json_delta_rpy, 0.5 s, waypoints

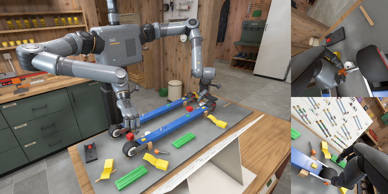R 501 -208 142, 1 -13 -99, 99 -15 3, 24, tips 17 19 124, 26 74 125, 6 44 75, -13 40 66. L 438 370 53, -20 -36 -91, 36 -89 27, 5, tips 17 -32 124, 25 -62 125, 6 -45 64, -14 -43 57. Base. Camera 1001 -462 576, -74 50 -45, 59 81 -6

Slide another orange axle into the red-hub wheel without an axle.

{"right": {"position": {"x": 59.3, "y": 55.3, "z": -49.4}, "rotation": {"roll": -10.2, "pitch": -2.1, "yaw": -41.2}, "thumb": {"thumb_x": 0.0, "thumb_y": -0.2, "thumb_z": 0.0}, "index": {"index_x": -0.4, "index_y": 0.1, "index_z": 0.0}, "middle": {"middle_x": 0.0, "middle_y": 0.3, "middle_z": -0.2}, "ring": {"ring_x": -0.2, "ring_y": -0.5, "ring_z": -0.7}}, "left": {"position": {"x": -0.5, "y": 0.1, "z": -0.3}, "rotation": {"roll": 0.0, "pitch": 0.0, "yaw": -0.1}, "grip": 0.00, "thumb": {"thumb_x": 1.4, "thumb_y": -6.1, "thumb_z": -1.4}, "index": {"index_x": -1.1, "index_y": 6.5, "index_z": -1.9}, "middle": {"middle_x": 0.0, "middle_y": 0.0, "middle_z": -0.1}, "ring": {"ring_x": 0.1, "ring_y": 0.5, "ring_z": -0.7}}, "base": {"forward": -0.1, "left": 0.0, "turn_left": 0.0}}
